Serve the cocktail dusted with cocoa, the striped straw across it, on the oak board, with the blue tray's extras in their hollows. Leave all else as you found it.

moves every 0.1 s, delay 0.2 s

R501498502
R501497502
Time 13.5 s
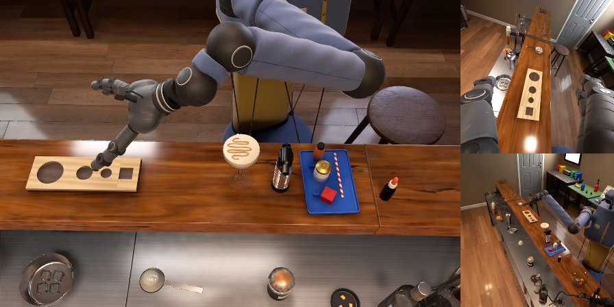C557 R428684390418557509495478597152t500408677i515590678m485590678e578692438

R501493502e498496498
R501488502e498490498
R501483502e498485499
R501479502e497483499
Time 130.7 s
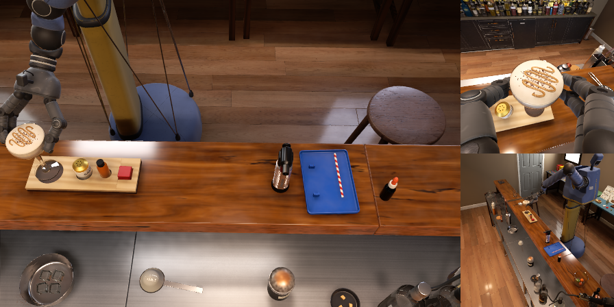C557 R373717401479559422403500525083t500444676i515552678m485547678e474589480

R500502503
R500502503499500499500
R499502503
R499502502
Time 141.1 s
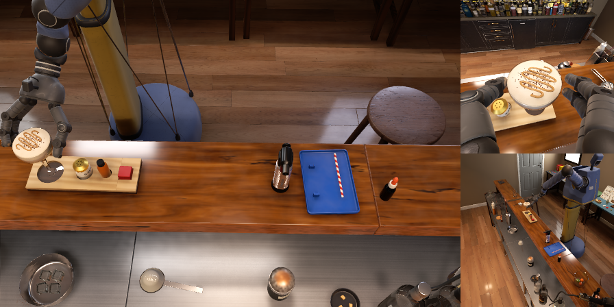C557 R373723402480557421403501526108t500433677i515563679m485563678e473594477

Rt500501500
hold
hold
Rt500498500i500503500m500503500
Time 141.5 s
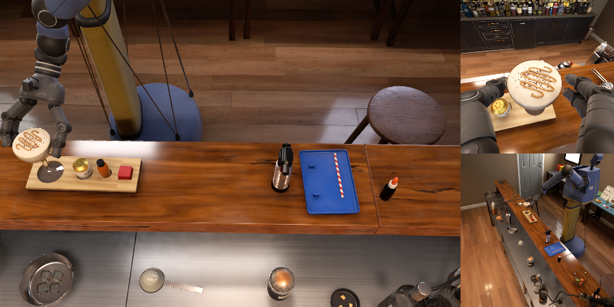C557 R373723402480557421403501526106t500435677i515563679m485563678e473594477

R499499501t500490500i500511500m500510500
R500499501
R501498501
R501498501
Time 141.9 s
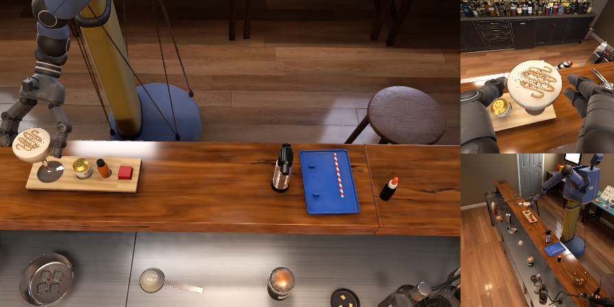C557 R373723402480557421403501526117t500429677i515569679m485569679e473594477

R501498501
R501493505
R501487510
R501482513
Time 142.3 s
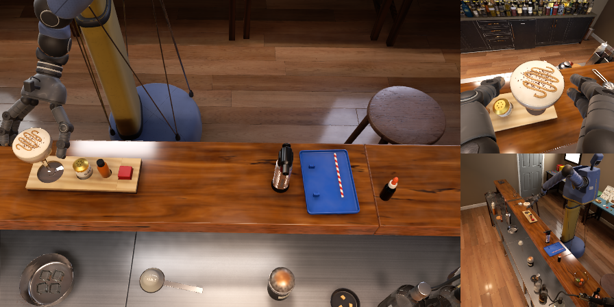C557 R374723402480557421403501525125t500425677i515573679m485573678e474594478

R501479514
R502475515
R502473514e503484516
R501476512
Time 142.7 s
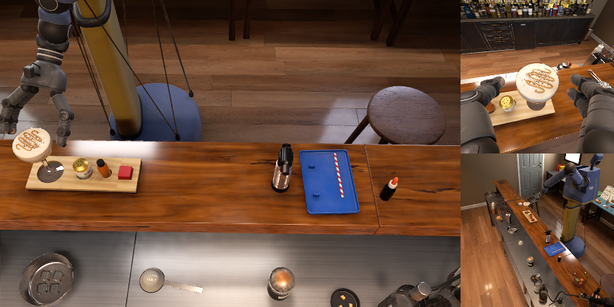C557 R376715407479557421403501526125t500425677i515573679m485573678e476589482

R500482509
R499490505
hold
hold
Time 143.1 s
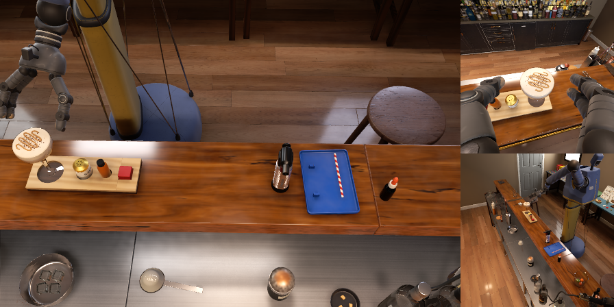C557 R377706412480557421403501526125t500425677i515573679m485573678e478582489

hold
hold
hold
hold
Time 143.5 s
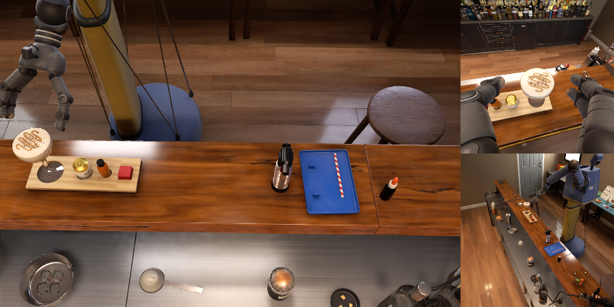C557 R377706411480558421403501526125t500425677i515573679m485573678e478581490

hold
hold
hold
hold
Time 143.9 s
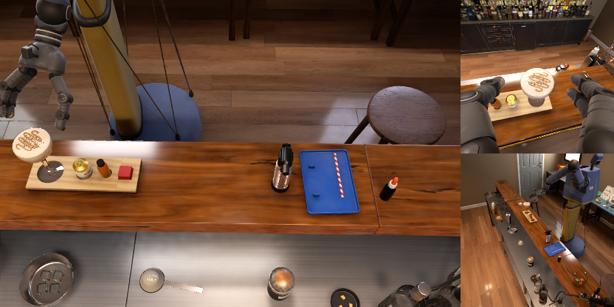C557 R377706411480557421403501526125t500425677i515573679m485573678e478581490

R497499501
hold
hold
hold
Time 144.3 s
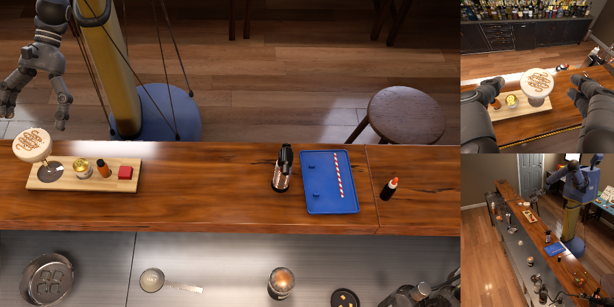C557 R377706411480558421403501526125t500425677i515573679m485573678e478581490

Rt500499500i500501500m500502500
Rt500495501i500505500m500506500
Rt500493502i500511500m500512500
Rt500487501i500514500m500514500
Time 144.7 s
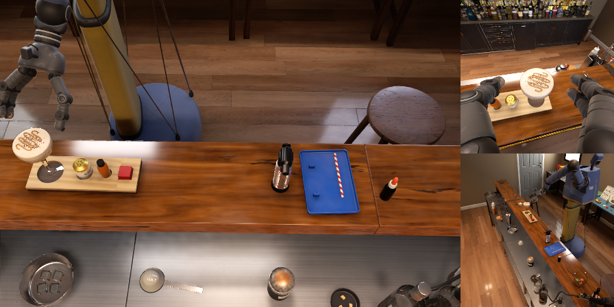C557 R377706411480558421403501526127t500424677i515574679m485574678e478581490

Rt500492501i500512500m500511500
Rt500492499
Ri500502500m500502500
hold
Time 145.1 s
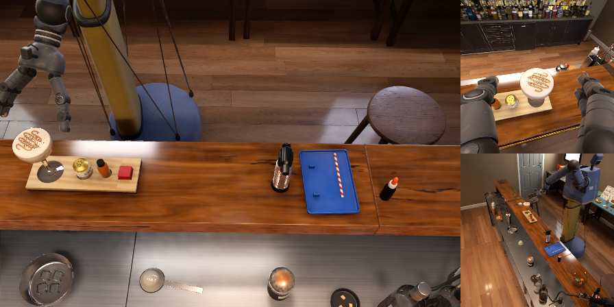C557 R377706411480558421403501526152t500412678i515590678m485590678e478581490

Rt500499499
R500495501t500508500i500491500m500492500
R503488501t500511500i500488500m500488500
R512482500500499500500t500511499i500490499m500489499
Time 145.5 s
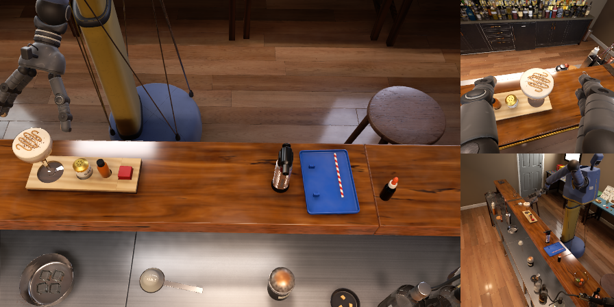C557 R377706411480558421403501526152t500409677i515590679m485590678e478581490

R526479498500498499500t500508499i500491499m500490499
R541478495501497499500t500507499i500490499m500489499e532494535
R553480493502496500500t500506500i500489500m500488500e539497543
R560482493502496500500t500506500i500489500m500488500e543503546
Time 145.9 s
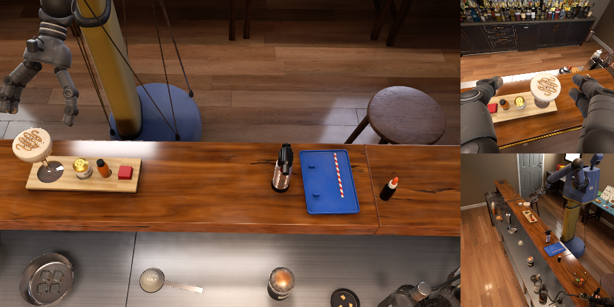C557 R385699410482558420403502524130t500423677i515575678m485575678e484578497

R563485494501497500500t500507500i500488500m500487500e544507547
R563487495501497500500t500507500i500488500m500487500e541510546
R563490497t500508500i500488500m500487500e538513545
R563492499501498499500t500509500i500488500m500487498
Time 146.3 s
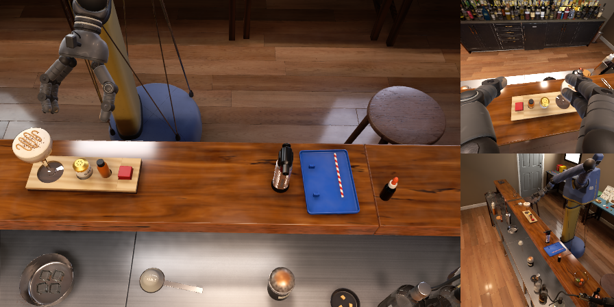C557 R412692406485559421402501519107t500431677i515561678m485559678e502577518

R564493500501497499500t500509500i500488496m500488493
R564495502t500509500i500488491m500488487e530519542
R564496503500498500500t500510500i500487484m500488485e526519541
R565497503501498500500t500509500i500488486m500489489e523519539
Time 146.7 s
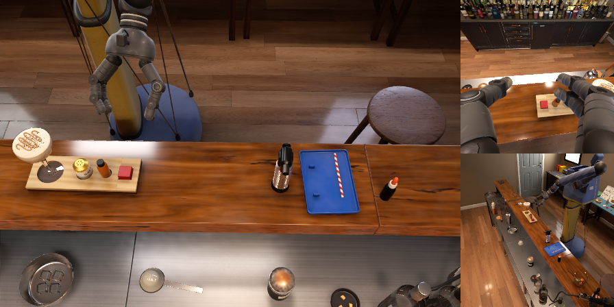C557 R440689405488560421401501516081t500441677i515546676m485543673e518583539

R564498503501498500500t500512493i500490491m500490495e521520536
R564499504t500512487i500490496m500491498e518519533
R564500505501498499500t500512484i500489499m500488499e515517529
R564501505502498499500t500512488i500489500m500495500e512516525
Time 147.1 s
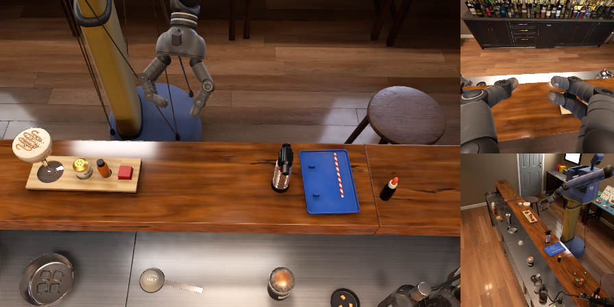C557 R469689405489561421401500514053t500455673i515531661m485529661e529590558

R563502504t500509494i500495500m500495500e510515521
R563503504502498500500t500507498i500496500m500497500e509514516
R564505505504498499500t500505500e507511511
R563507505505498499500t500505500e505509504
